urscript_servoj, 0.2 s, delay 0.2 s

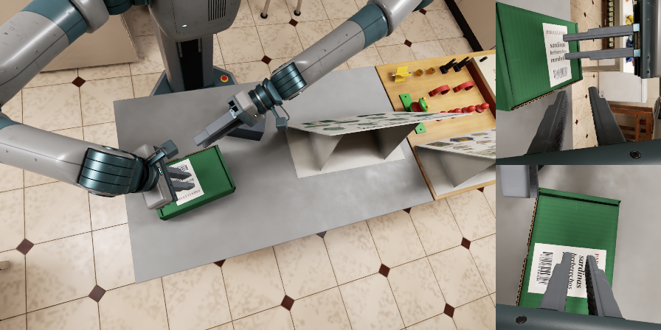R joints 96 56 -85 103 111 -80 -41, 592 -245 114, 3 42 -91, 100 -3 1, 20. L joints 117 20 -120 116 128 0 68, 520 -169 161, 6 -88 -47, 3 -46 88, 30. Torso joints 546. Base. Camera 757 -247 769, -20 25 -95, 43 89 14
servoj([1.6829, 0.9801, -1.4817, 1.8045, 1.9423, -1.3884, -0.7112]) # right
rq_move(215) # right
servoj([2.0413, 0.3448, -2.0934, 2.0306, 2.2338, 0.0055, 1.1834]) # left
rq_move(195) # left
set_torso([0.546])
set_base([0.000, 0.000, 0.0000])

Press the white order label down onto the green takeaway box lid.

servoj([1.6825, 1.0380, -1.5041, 1.9471, 1.9303, -1.3407, -0.6381]) # right
servoj([2.0425, 0.3524, -2.0831, 2.0296, 2.2356, -0.0103, 1.1855]) # left
set_torso([0.545])
set_base([0.000, 0.000, -0.0002])
